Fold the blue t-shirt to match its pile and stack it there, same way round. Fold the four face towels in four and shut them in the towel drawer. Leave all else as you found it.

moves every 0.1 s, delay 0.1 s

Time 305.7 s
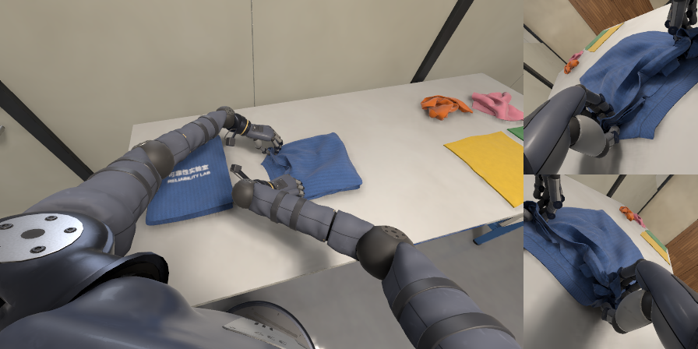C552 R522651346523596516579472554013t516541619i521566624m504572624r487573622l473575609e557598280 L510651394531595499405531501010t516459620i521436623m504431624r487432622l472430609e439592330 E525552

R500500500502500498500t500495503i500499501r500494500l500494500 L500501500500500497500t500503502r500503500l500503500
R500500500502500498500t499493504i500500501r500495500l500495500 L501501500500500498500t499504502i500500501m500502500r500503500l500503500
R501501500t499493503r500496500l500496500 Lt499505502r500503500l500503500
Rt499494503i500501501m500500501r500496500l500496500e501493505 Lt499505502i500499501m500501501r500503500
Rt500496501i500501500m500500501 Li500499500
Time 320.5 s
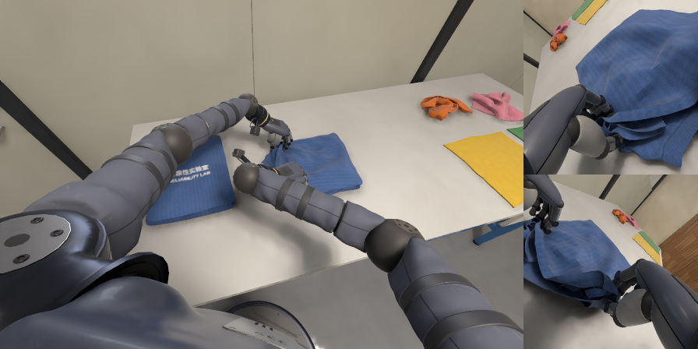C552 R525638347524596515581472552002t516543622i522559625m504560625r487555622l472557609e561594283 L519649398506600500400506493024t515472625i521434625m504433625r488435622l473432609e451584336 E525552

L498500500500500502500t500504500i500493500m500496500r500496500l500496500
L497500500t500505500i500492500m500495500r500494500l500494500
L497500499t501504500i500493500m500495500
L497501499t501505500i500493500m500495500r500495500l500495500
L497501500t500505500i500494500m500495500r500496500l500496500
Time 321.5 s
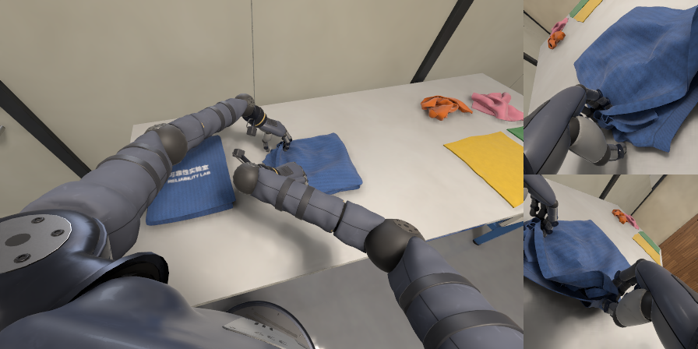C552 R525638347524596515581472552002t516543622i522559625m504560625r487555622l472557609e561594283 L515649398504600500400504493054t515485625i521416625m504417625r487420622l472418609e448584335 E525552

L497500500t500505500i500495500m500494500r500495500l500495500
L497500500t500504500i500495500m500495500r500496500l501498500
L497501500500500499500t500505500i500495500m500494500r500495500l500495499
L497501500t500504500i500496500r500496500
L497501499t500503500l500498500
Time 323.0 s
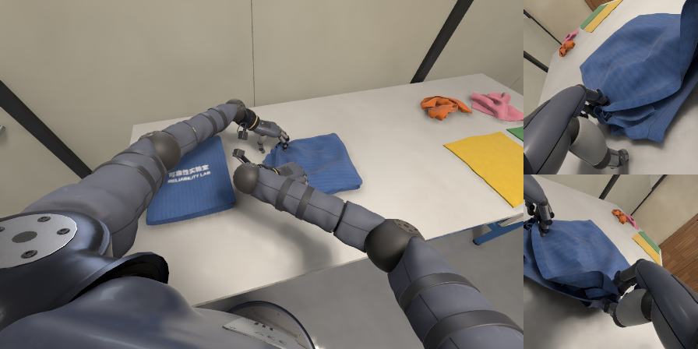C552 R525638347524596515581472552002t516543622i522559625m504560625r487555622l472557609e560594283 L513650398516599501402516493068t514494624i521411626m504410625r487410622l473411609e443587334 E525552

Lt501504500
Ll500499500
L499505500500500499500t501502500i500501500m500502501r500501500
L499505499500498498500t501496500m500501500r500505500l500503500
L500505499500497498500t501491500i500503500m500502500e493502498
L501506498500497498500t501484500i500506500m500504500r500504500l500503500e494502499
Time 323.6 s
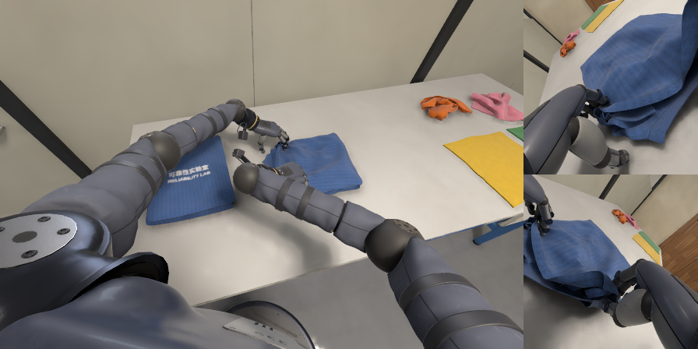C552 R525638347524596515581472552001t516543622i522559625m504560625r487555622l472557609e560594283 L513650398517599502402517492068t514494624i521412626m504412625r487412622l473411609e443588333 E525552

L502506498500497498500t502486500i500506500m500504500r500503500l500502500
L503506498500497498500t502486499i500506500m500505500r500504500l500503500
L503505498500497497500t501506500i500500499m500502500r500501500l500499500
L503504498t500511500i500499500r500499500l500498500
L502504498500499498500i501500500m500502500r500501500l500501500
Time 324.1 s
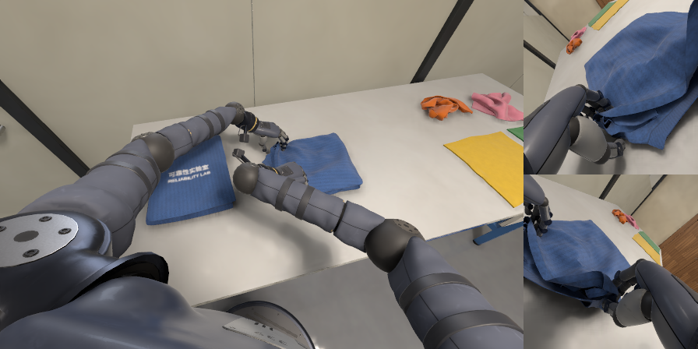C552 R525637347524596515581472552001t516543622i522559625m504560625r487555622l472557609e560594283 L514650398519598503403519486047t515480624i521419625m504417625r487418622l473416609e439588333 E525552

L502505498500498498500t501511500i500501500r500501500l500502500
L501505499t501505501i500503500m500503500r500503500l500503500
L501505499500499498500t502497501i500501500m499500500r500505500l500505500
L501506498500498498500t502489500i500504500m500502500
L502506498500499498500t503479497i500509499m500504499r500504500
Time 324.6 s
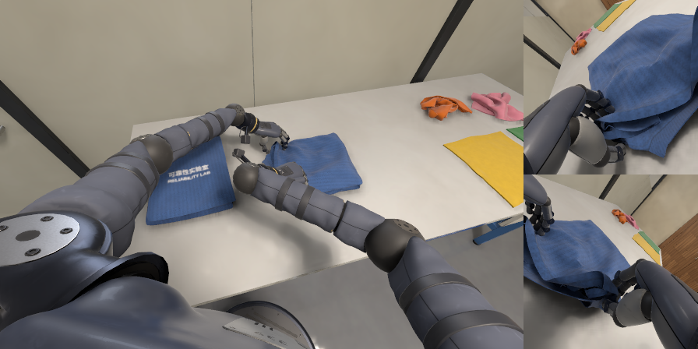C552 R525637347524596515581472552001t516543622i522559625m504560625r487555622l472557609e561594283 L515649398522597504404522484051t514486624i521420625m504420625r487420622l473418609e439589332 E525552

L503506499500500498500t504470493i500515498m500508499r500503500l500502500
L504504500500500497500i500513498m500509499r500505500l500505500
L503501500t500491498m500507499r500507500l500507500
L502501499500500498500t499503502i500504500m500505500r500508500l500508500
L502501500500500498500t499506503i500502500
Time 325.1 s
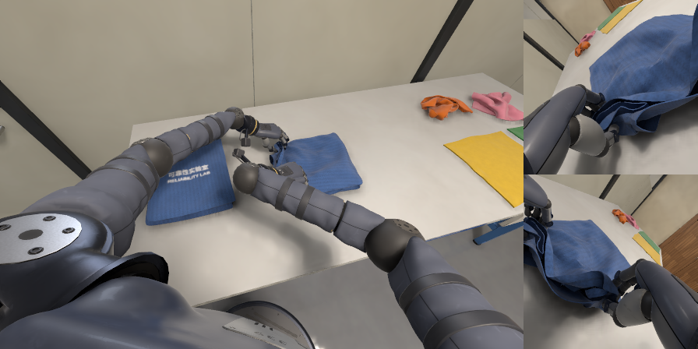C552 R525637347524596515581472552001t516543622i522559625m504560625r487555622l472557609e560594283 L516651398525597505405526483012t517457619i521433624m504429624r487428622l473426609e438590331 E525552

L502501500500500498500t499508503i500500501m500501501r500502500l500502500
L502501500500501497500t499510503i500498501r500499500l500499500
L502501500501501497500t499512503i500497501r500498500l500498500
L502502500501501497500t499508502i500499501m500502501r500500499l499500500
L502503500t499508502l500501500
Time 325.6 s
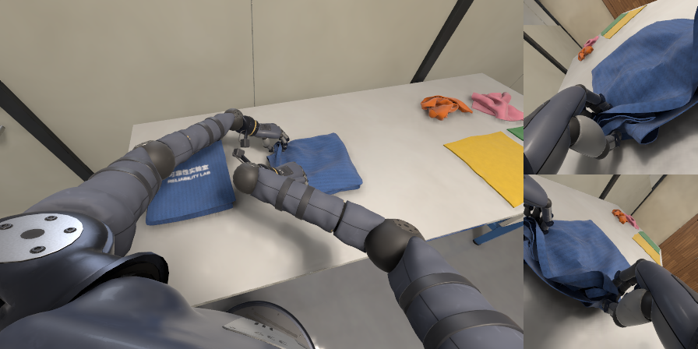C552 R525637347524596515581472552001t516543622i522559625m504560625r487555622l472557609e561594283 L518650398530595505406531484020t515467623i521433625m504431625r487432622l473429609e439592330 E525552

L502503500500501498500t500508501r500501500
Lt499508502m500501500
Lt499508502
hold
L500505500t499508502
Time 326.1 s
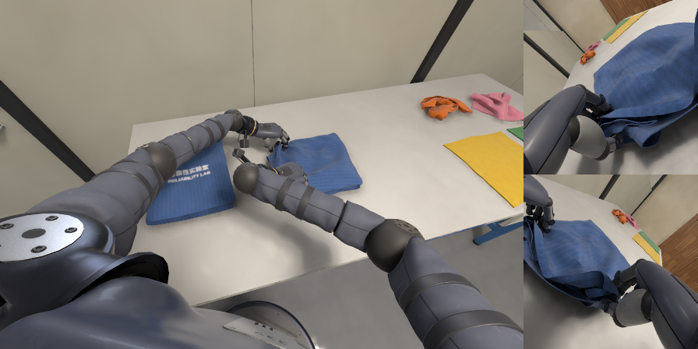C552 R525637347524596515581472552001t516543622i522559625m504560625r487555622l472557609e561594283 L518650398533594505407534485023t515471624i521433626m504433626r487432622l473430609e440593330 E525552

Lt499508501
L500506500500500500500t499503500i500502499m500501499r500504500l500504500
L500506500500500498500i500502500r500501500l500502500
L500506500501501495500i500501500r500503500l500503500
L501505500501501494500t500495499i500503499m500502500r500504500l500504500
L502505500500501495500t501486496i500508497m500504499
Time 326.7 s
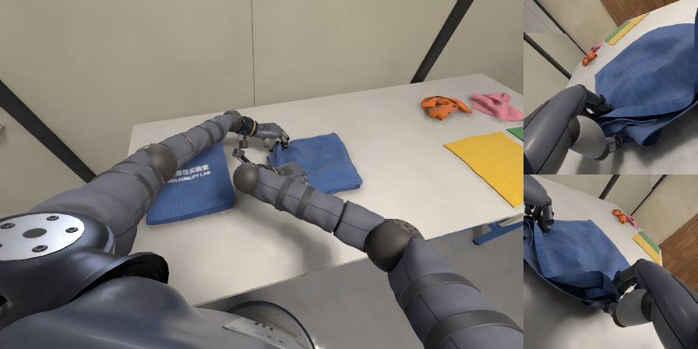C552 R525637347524596515581472552001t516543622i522559625m504560625r487555622l472557609e561594283 L519650399537593506408537485021t516470623i521434625m504434625r487435622l472433609e441594330 E525552

L503505500500501495500t502477492i499513496m500507498
L502503500501501494500t503477490i499513496m500508497r500502500l500502500
L501501499t503480491i499513496r500502500l500502500
L501500499500500498500m501507498r500502500l500502500
L501500500500500499500t503480491i500514495r500502500l500502500
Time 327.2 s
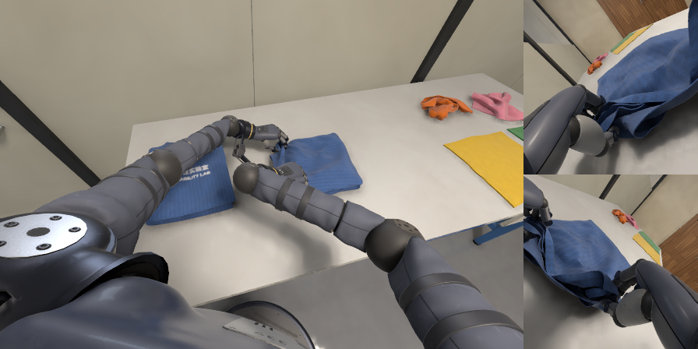C552 R525637347524596515581472552001t516543622i522559625m504560625r487555622l472557609e561594283 L519651398545589506412546487006t516459621i520439624m504438624r487440622l472438609e443597328 E525552

L502501500500500499500i500515495m500508498r500502500l500502500
L502501500500500499500t503479491r500502500l500502500
L501500499500500499500i499516495m500509497r500502500l500502500
L501500499501500499500t503479490r500502500l500502500
L501500500501500499500t503478490i500517494m501509497r500502500l500502500
